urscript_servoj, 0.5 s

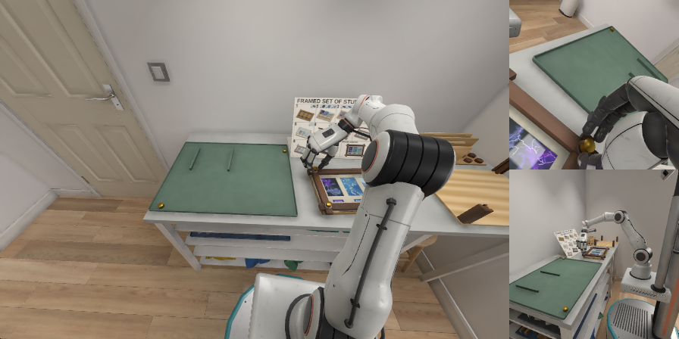R joints 14 31 75 -6 114 -162, 609 -26 73, 1 0 -100, -28 96 0, 26, tips 21 43 177, 34 90 178, 9 90 178, -14 57 94, -30 55 85. Torso joints 340. Base. Camera 23 168 609, 70 10 -71, 15 -99 0
servoj([0.2402, 0.5424, 1.3127, -0.1104, 1.9950, -2.8262])
rq_move(206)
set_thumb([0.021, 0.043, 0.177])
set_index([0.034, 0.090, 0.178])
set_middle([0.009, 0.090, 0.178])
set_ring([-0.014, 0.057, 0.094])
set_little([-0.030, 0.055, 0.085])
set_torso([0.340])
set_base([0.000, 0.000, 0.0000])

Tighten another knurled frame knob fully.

servoj([0.2336, 0.5747, 1.2686, -0.1609, 2.0625, -2.8738])
rq_move(218)
set_thumb([0.021, 0.048, 0.177])
set_index([0.034, 0.085, 0.178])
set_middle([0.009, 0.085, 0.178])
set_ring([-0.014, 0.058, 0.093])
